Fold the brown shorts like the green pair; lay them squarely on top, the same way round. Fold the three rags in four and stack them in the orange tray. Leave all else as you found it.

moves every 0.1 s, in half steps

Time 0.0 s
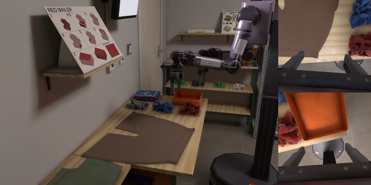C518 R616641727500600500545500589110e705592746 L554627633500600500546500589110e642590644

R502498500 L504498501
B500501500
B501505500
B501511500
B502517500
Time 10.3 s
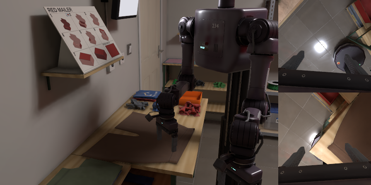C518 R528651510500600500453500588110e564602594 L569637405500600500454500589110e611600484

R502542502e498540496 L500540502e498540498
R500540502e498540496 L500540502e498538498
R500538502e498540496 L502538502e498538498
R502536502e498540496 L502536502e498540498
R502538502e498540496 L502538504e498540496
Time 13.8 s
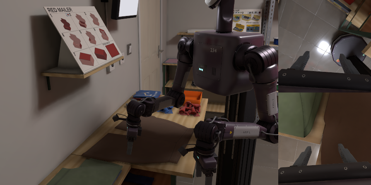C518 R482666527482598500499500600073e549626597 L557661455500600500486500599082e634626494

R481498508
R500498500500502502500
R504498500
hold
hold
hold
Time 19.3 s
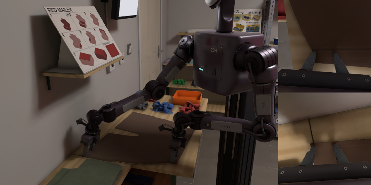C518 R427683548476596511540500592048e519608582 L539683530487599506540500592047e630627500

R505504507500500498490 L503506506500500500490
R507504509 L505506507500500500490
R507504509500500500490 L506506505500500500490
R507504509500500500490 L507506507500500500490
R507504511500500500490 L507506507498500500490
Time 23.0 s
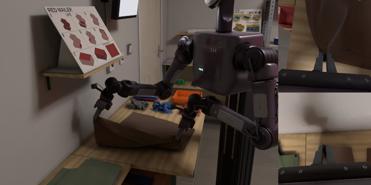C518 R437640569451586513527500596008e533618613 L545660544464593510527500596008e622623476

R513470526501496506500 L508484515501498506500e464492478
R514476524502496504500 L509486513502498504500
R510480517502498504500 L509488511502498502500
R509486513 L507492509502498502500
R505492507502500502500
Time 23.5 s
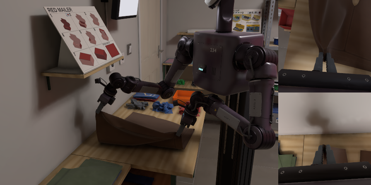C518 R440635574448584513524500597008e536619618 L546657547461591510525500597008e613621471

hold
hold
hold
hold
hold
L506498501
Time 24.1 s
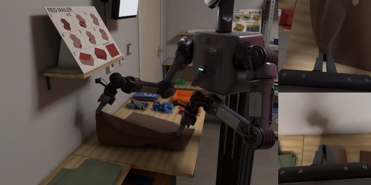C518 R440635574447584514524499597008e536619619 L546657547461591510525500597008e613621471

hold
L504498498
hold
hold
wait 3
B498499495
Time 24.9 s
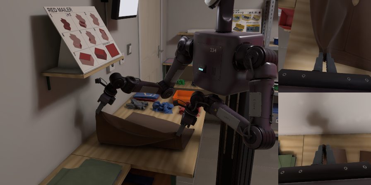C518 R440635574447584514524499597008e536619619 L546657547461591510525500597008e613621471

B491495481
R504496500 B481490464
B473486450
B468483441
B466482437
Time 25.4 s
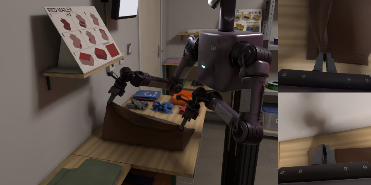C518 R454635615450584523541500591008e553619639 L554657570463591517541500591008e606621481

B467484438
B471486445
B478489458
B487493475
R497500497500500500500
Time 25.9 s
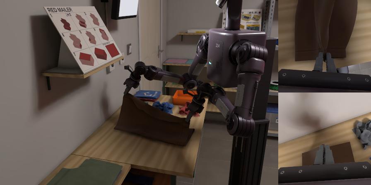C518 R473635650454584530555500584003e578618660 L565657589466591522555500583008e603621495

hold
R499498496
hold
hold
hold
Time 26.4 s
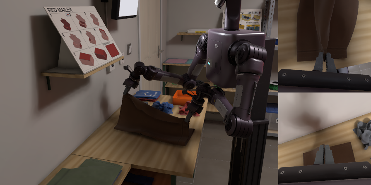C518 R472635649454584530554500584003e578619659 L564657589466591522555500584008e602621495

hold
hold
hold
hold
hold
hold
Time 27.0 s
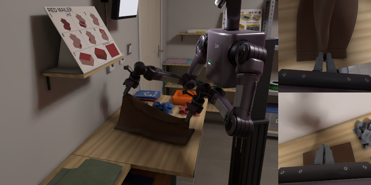C518 R472635649454584530554500584003e578619660 L564657589466591522555500584008e602621495

hold
R505502503498500500500 L504502501
R506508509498498499500 L505504503498498500500
R508514517496498499500 L508506506496498499500
R509520521493498497500 L507508511494496499500
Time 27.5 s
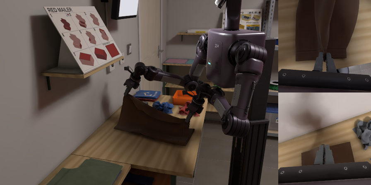C518 R473637652455585527553502584003e581620657 L565659590466592520554502584008e599621496

R512526526493496497500 L509514512491496498500
R513530530491496498500 L509516514491496498500
R514536534489496496500 L511518514491494498500
R514540536489496496500 L509520514489494498500
R514544536489494496500 L509522514489494498500
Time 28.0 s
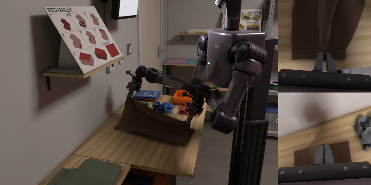C518 R477648661457589516550509586003e586625644 L567664594467594509549509586008e589619504

R514546536489494496500 L509524512489494498500
R514546534489496496500 L509524510489494498500
R512546534491494496500 L509524512489494498500
R512548532490494494500 L509524510491494498500
R511548528488494494500 L508524508491494498500
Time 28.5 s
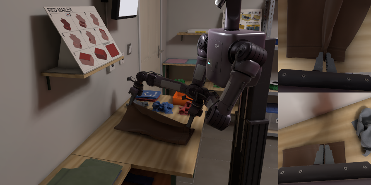C518 R479661670461592505546515588003e583625631 L568671597468595498545517588008e586620514

R509544522489494496500 L506522507491494498500
R506542519489494496500 L505520505491494498500
R506538517491494496500 L505518503491494498500
R505534513493494497500 L504516501494496499500
R505528511493496497500 L504514501496498499500
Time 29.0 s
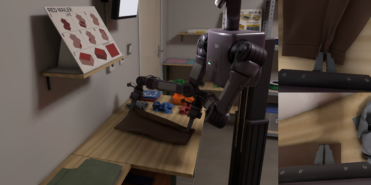C518 R481674675465593492541523588003e576623629 L569677599470595489540524588008e587621520

R504524509493498497500 L504512501496498499500
R503518505496498499500 L502508500496496499500
R503512503498498499500 L502506500
R502504501
hold
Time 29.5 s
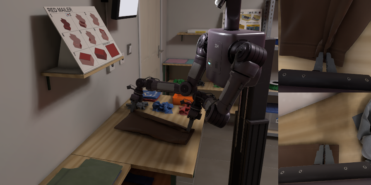C518 R481678677466593488540526588003e573622630 L569679600471595486539525588008e588621523

hold
L503500497498500500500
hold
L502498500
L502498501
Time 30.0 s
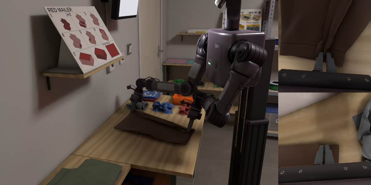C518 R481678677466593488540526588003e573622630 L569679600471594485539526588008e588621523

R502498501 L508498508504500499500
R502500501 L512500518506500499500
R503500503 L513500522505500497500
L513498522505500497500
L509498512
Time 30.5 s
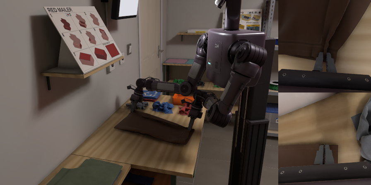C518 R482679678466593488540526588003e573622631 L572679605473596489540521589008e591622526

R502498500
L502498500502500501500
hold
hold
R502498500500498500527 L501500498500500500522
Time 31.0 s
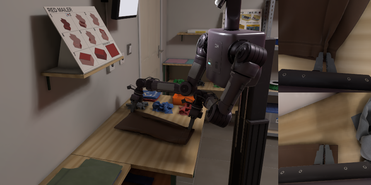C518 R482679678466593488540526588003e573622631 L572679605472596490540521589008e591622526

hold
hold
hold
hold
hold
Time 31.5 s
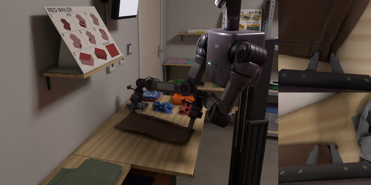C518 R481679678466593488539526589030e573622631 L572679605473596490540521589030e591623525

L502498500
R505496503502500500500 L505496505502500500500
R507494511506500499500 L507494511503500497503
R510488516509500496500 L510488516507500496500
R510484518511500495508 L510484518512500497508
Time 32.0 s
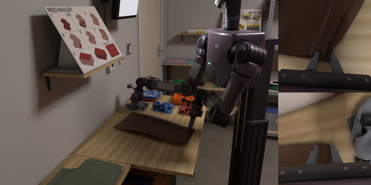C518 R483677681469595493539520590030e574623633 L574677608475597494540516590037e593623526

R509480512514502497500 L507478513512500499500
R506474507514502497512 L504474507513500501504
R504468501514500497500 L499470506515500503500
R504464501516500498504 L499468506515500503504
R504462501514500499500 L499468504513500503500
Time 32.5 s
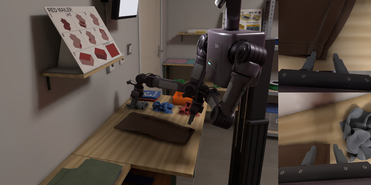C518 R484669682471596506541506591046e580624638 L574670611474596507540505592046e594623523

R504462501512500499500 L499468504511500504500
R504468501510500500500 L499472504509500504500
R506478499506500499500 L500480502
R503486497504500499500 L502490500502502501500
hold
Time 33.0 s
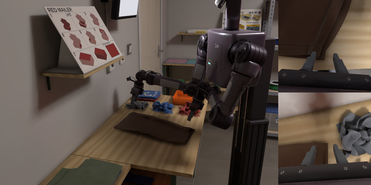C518 R484663683472595513541500591046e583625642 L573665611471595512541500591046e592623521

L501500498500500500500
R502498500
R502498500500498500504 L503500497
R505498495500496500500 L504500493500502500500
R508498490500494498508 L505498487498506500503
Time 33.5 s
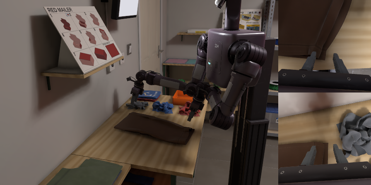C518 R485663682472595512539500592046e583625641 L573665611472595512541500591046e592623520

R511498487501490498500 L507498478496508499500
R513498485503486497514 L508498473496510499500
R516498482503482495500 L509500467496514499500
R518498479503478493507 L512500462494516499500
R521500477503476493500 L512500454494518499500
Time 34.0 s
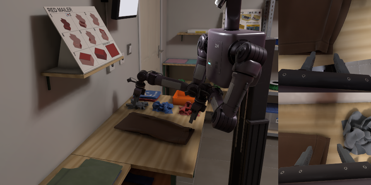C518 R488664678474596510525496597067e585626640 L575665603474596511551504586049e592622512

R522500472503472493508 L513500450494522499500e507496457
R526500471502470491500 L515502447492522500500e506494455
R528502471502470491508 L514500445489522498500e512492452
R528502471502470491500 L514500443489524498503e517490451
R528502469504470491509 L516500443491524498500e519488448
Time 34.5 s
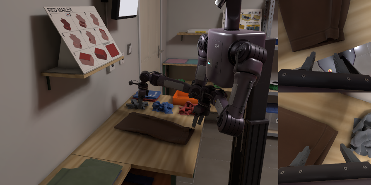C518 R495664670480598506493493600090e588626635 L579665587478597508571510570049e595620499

R528502469504470493500 L516502443492524500500
R528504469503470493508 L514502445492524500500
R528504471502468491500 L514500445489524498500
R528504471504468491500 L516500443489524498500
R528504471502470491500 L514500443492522500500
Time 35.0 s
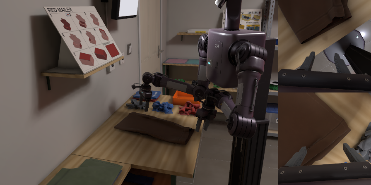C518 R503666661487599504463491593100e593627631 L582666571480598505585515551052e601616485

R530508469500470490505 L514500443492522500500
R530510469500470490500 L514500443489524498500
R530512469500470492500 L514502445489524498503
R530516470498468492500 L514502445492522500500
R530518470498468492504 L514500445492522500500
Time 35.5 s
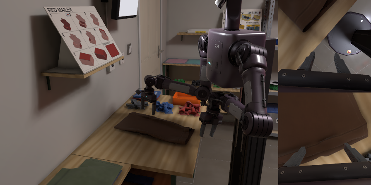C518 R511670653494600501437496577109e596627626 L585666556482598501594517529052e609608471

R527518473500472492500 L513500450491522498500
R523516476500476492500 L512500456491520498500
R520512481499482494500 L508500465494514499500
R514510489499488496500 L505500476496510501500
R510510498500492498500 L506500488
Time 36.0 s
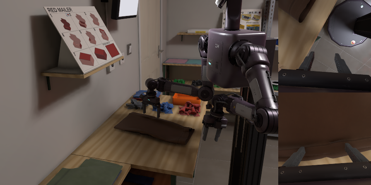C518 R516674648500600500423500564109e599627624 L587666546483598498598517514055e617601464

R507512504
R508516508
R509516510
R509516510
R510516510
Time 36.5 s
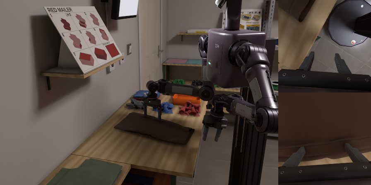C518 R517678650500600500423500564109e601627626 L587666546483598498597518514055e617600463

R510516510
R511514512
R513510513
R514504515
R514500517
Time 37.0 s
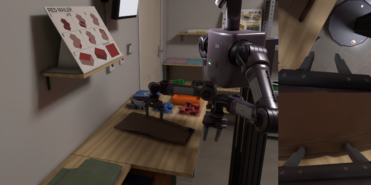C518 R521681654500600500423500564109e603627627 L587666546483598498597518514055e617600463

R516498517
R516500517
R516500517
R514498517
R514498515
